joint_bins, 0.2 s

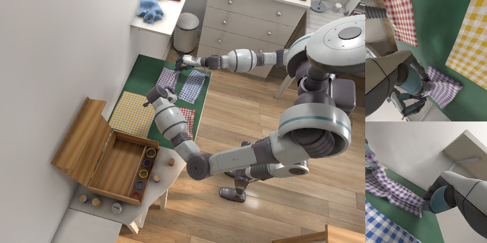R joints 13 45 -17 107 -11 -26 57, 685 -356 41, 58 3 -82, 82 3 58, 0, tips 20 52 154, 30 67 156, 5 61 154. L joints 59 16 -54 78 84 -74 -171, 695 -154 51, 35 -82 -45, 83 5 56, 0, tips 18 -47 154, 30 -59 154, 5 -62 155. Torso joints 521. Base. Camera 440 741 1328, 7 -49 -87, -95 -29 9

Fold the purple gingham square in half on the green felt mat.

128 129 127 128 129 126 127 0 128 128 128 128 128 128 128 128 128 126 129 128 130 127 129 129 0 128 128 128 128 128 128 128 128 128 128 128 128 128
